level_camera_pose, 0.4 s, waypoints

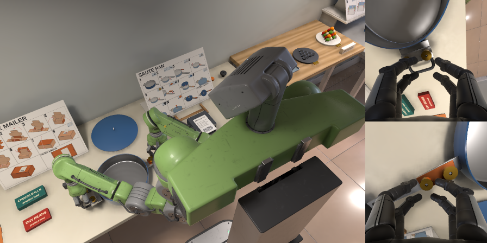R -154 1155 774, 0 100 0, -99 0 -13, 35, tips 18 -25 146, 18 26 146, -18 17 146, -18 -17 146. L -459 1123 525, 0 100 0, 24 0 -97, 33, tips 18 24 146, 18 -25 146, -18 -24 147, -18 24 147. Base. Camera 2041, -3 77 64, 100 3 0
R461789443500600500401500487035t500500500i500500500m500500500r500500500 L385781381500600500524500403033t500500500i500500500m500500500r500500500 B500500500

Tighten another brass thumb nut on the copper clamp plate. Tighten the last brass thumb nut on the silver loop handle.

R461789444500600500404500471032t500501500i500499500m500506500r500494500 L385781381500600500524500403032m500501500
